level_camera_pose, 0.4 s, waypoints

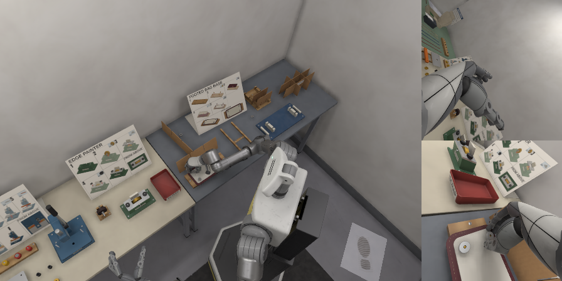R -35 1691 868, 1 100 2, -98 1 19, 23, tips 15 30 134, 26 68 136, 7 69 135, -11 46 60. L -271 1247 280, -19 -17 97, 98 -2 19, 104, tips 9 10 133, 25 -112 135, 7 -113 135, -11 -113 131. Base. Camera 1735, 4 84 54, 100 -4 0
R491923467501600502402501519023t500500500i500500500m500500500r500500500 L432812320481483597598498519104t500500500i500500500m500500500r500500500 B500500500

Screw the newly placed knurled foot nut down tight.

R492922467500600501426500432024t500501500i500503500m500501500r500499506
